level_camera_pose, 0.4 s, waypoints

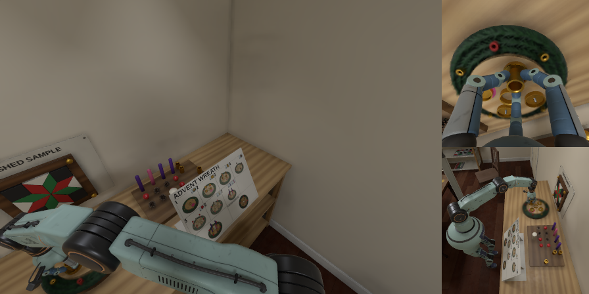R -550 709 235, -2 100 2, -96 -2 29, 22, tips 0 -19 146, 17 8 146, -16 12 146. Base. Camera 782, 0 60 80, 100 0 0
R362677309498600502404498529022t500500500i500500500m500500500 B500500500

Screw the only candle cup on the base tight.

R363677309498600502459497591008t500510496i485496493m513490493
